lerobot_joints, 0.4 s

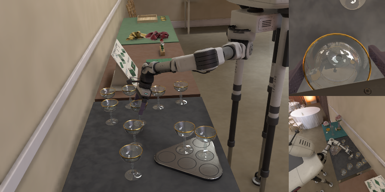R joints -36 99 108 110 108 64 -75, 762 -135 102, 34 -3 -94, -9 -100 0, 110. Torso joints 666. Base. Camera 1163 1199 826, -28 -86 -43, -94 34 -6
{"j1.pos": -36.1, "j2.pos": 98.7, "j3.pos": 107.6, "j4.pos": 110.0, "j5.pos": 107.8, "j6.pos": 64.1, "j7.pos": -74.6, "grip.pos": 100, "t1.pos": 666.2, "forward.pos": 0.0, "left.pos": 0.0, "turn_left.pos": 0.0}

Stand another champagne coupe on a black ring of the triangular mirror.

{"j1.pos": -36.1, "j2.pos": 98.7, "j3.pos": 107.6, "j4.pos": 110.0, "j5.pos": 107.8, "j6.pos": 64.2, "j7.pos": -74.8, "grip.pos": 77, "t1.pos": 666.2, "forward.pos": 0.0, "left.pos": 0.3, "turn_left.pos": 0.0}
